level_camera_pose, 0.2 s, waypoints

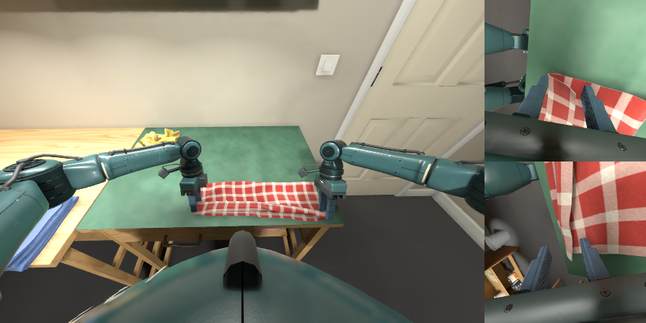R 281 510 272, 1 86 -51, 0 51 86, 40. L -163 515 305, -1 94 -33, 0 33 94, 46. Base. Head 0 45. Camera 1320, 0 71 71, 100 0 0
R570627318501586449500551586040 L459629326499594467500533594046 B500500500 E500500

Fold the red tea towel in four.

R570627317501585447500553585040 L459629325499593463500537593043
